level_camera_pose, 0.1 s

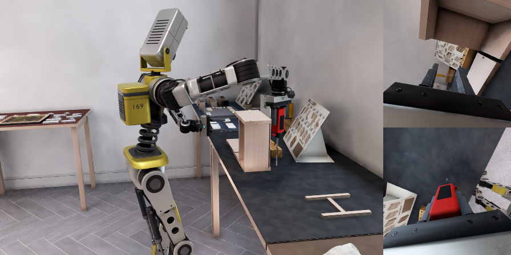R 367 364 1447, 0 100 1, -83 0 -56, 42. L 157 467 1818, 100 2 8, -1 100 -2, 44. Base. Camera 1432, -1 25 97, 100 3 0
R592591612500600501417500444042 L539617705600502508499600498044 B500500500

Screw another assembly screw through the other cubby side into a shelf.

R592591612500600501417500444032 L541612693600501508499600499044
